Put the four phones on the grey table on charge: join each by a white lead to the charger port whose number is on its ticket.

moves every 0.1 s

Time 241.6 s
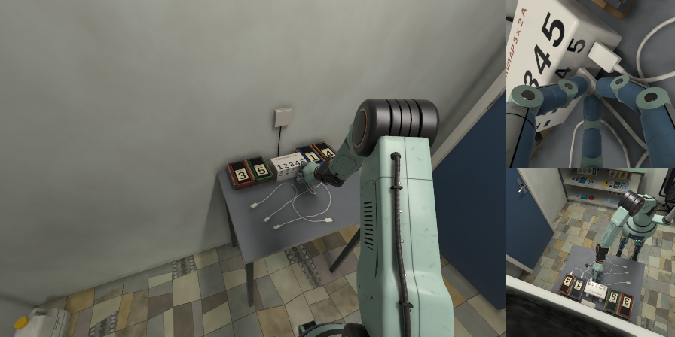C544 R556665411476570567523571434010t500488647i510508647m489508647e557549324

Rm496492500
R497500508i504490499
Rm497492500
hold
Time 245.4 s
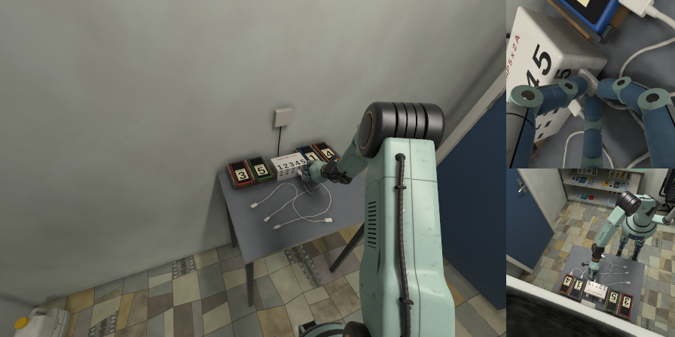C544 R563665413476570567523571434011t500488646i510511647m489509647e561551325

R497499507i501490499m500492499
Ri501490499m500492499
R496499507i501489499
Ri502488499m501491499
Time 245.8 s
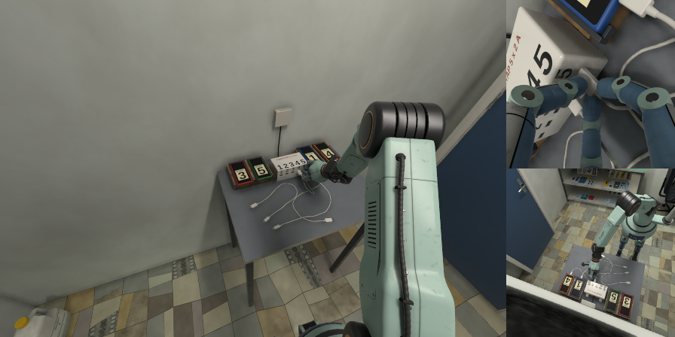C544 R563665413476570567523571434011t500488646i510510647m488508647e561551325

hold
Ri502487499
Rm503495498
Ri502487498
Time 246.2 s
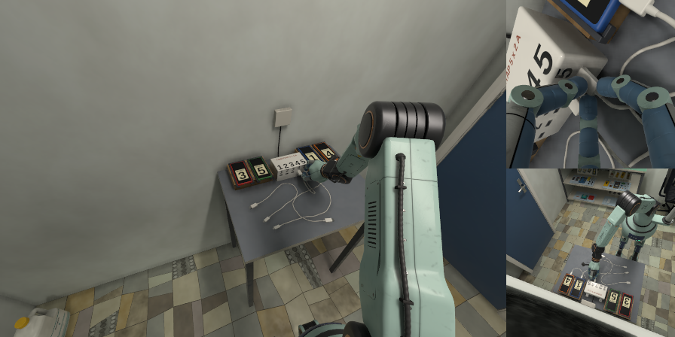C544 R563665413476570567523571434010t500488646i511509647m487505648e561551325

Ri501486498m503496497
hold
R498500506i501486498m504497497
R499500502i501485498
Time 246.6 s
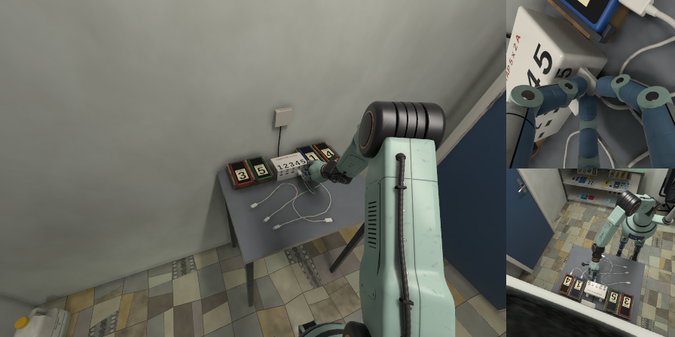C544 R563665413476570567523571434010t500488646i511507647m487504647e561551324

R500500500t500496500i505488499m500500498
R501499498i505489498m499502498
R501498497t500495500i506492498m497504499
R502497495i506494498m497505501
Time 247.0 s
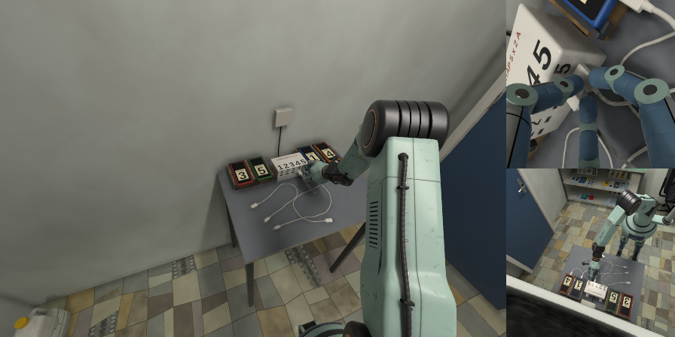C544 R563665411476569568523572434016t500483646i517497645m487505644e561550323

R502495495i501506501m497504502
R501493496i499509502
R501495498i498509501
Ri498507501
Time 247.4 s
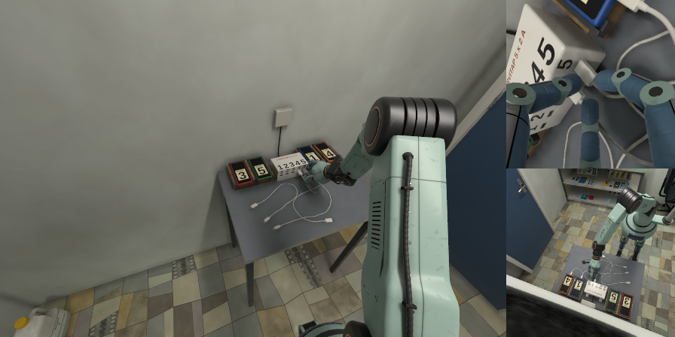C544 R564662409476569568523572435019t500482646i516505646m485508646e561548322

hold
hold
R500495498500499500500t500497500i503503500m497503500
R500489495500497500500
